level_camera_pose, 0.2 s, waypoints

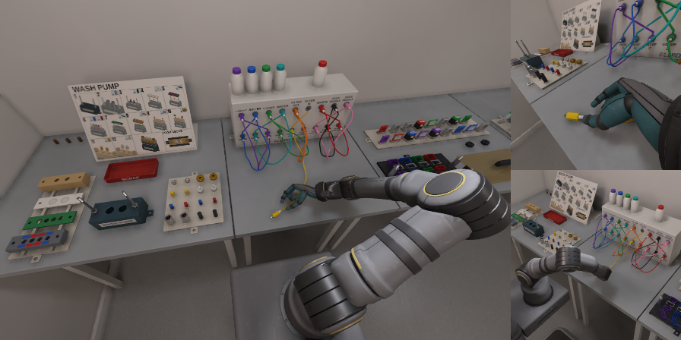R 106 643 371, -68 59 -44, -50 7 86, 11, tips 13 23 105, 13 56 106, 5 37 62. Base. Head -10 51. Camera 675, 0 78 63, 100 0 0
R526661343432559456450507586011t500500500i500500500m500500500 B500500500 E500500

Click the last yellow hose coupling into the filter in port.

R525661341432559456450507586011t499499499 B501500500
